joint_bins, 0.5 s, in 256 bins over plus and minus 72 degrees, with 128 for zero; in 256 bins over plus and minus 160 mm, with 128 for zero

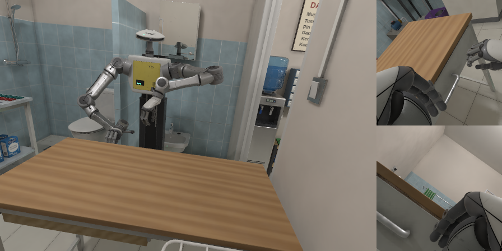R joints 38 30 -87 89 -52 -73 116, 632 -39 755, 76 7 -64, 64 6 77, 13, tips 16 36 134, 25 65 136, 7 66 135, -11 66 132. L joints 76 68 -87 131 55 -55 59, 559 162 918, -11 7 -99, -84 53 13, 34, tips 14 -25 134, 25 -76 135, 7 -76 135, -11 -77 131. Torso joints 686. Base. Camera 1664 483 1322, -94 -7 -34, -11 99 10

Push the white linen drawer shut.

128 129 126 131 128 125 127 78 127 121 128 128 135 128 128 135 128 128 134 128 128 128 128 128 128 128 128 84 128 128 128 128 128 128 128 128 128 128 128 128 127 128 128 128
